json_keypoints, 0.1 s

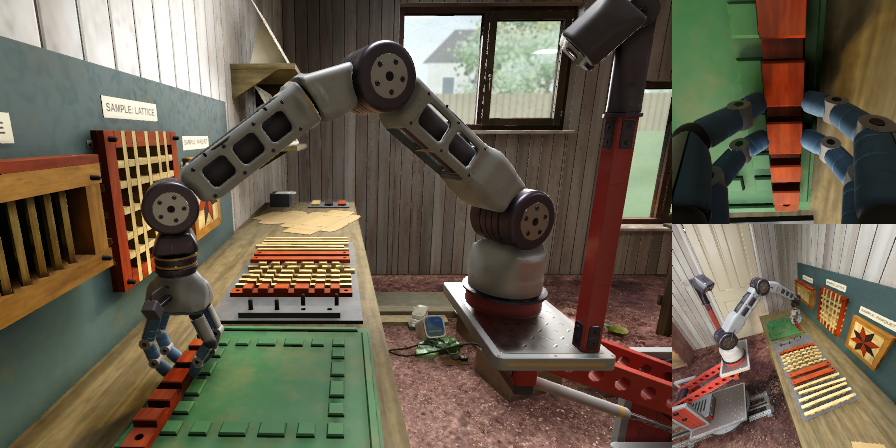R 902 265 896, 1 1 -100, 100 -2 1, 26, tips 18 -20 146, 18 21 146, -18 21 146, -18 -21 146. Camera 657 808 1245, 1 -97 -23, -100 -1 0
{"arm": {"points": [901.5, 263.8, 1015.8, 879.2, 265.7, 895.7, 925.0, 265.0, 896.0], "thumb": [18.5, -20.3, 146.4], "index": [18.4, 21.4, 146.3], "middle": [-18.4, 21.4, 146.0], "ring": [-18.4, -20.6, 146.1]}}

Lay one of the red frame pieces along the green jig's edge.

{"arm": {"points": [901.3, 263.5, 1015.0, 879.6, 265.5, 894.9, 924.2, 264.7, 895.1], "thumb": [18.4, -20.5, 146.5], "index": [18.4, 21.9, 146.8], "ring": [-18.4, -20.7, 146.1]}}
